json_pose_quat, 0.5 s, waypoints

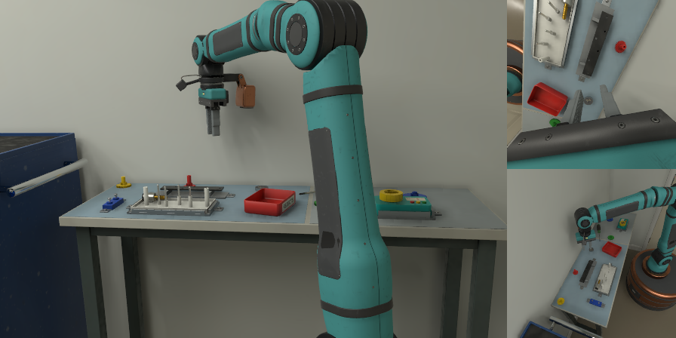R 626 354 189, 0 0 -100, 87 49 0, 32. Camera -713 104 379, 97 10 -22, 10 -99 -2
{"arm": {"position": [0.626, 0.354, 0.189], "rotation": [0.001, 0.507, 0.862, -0.001], "gripper": 0.032}}

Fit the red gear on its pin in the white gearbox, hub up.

{"arm": {"position": [0.664, 0.411, 0.142], "rotation": [-0.001, 0.723, 0.691, 0.000]}}
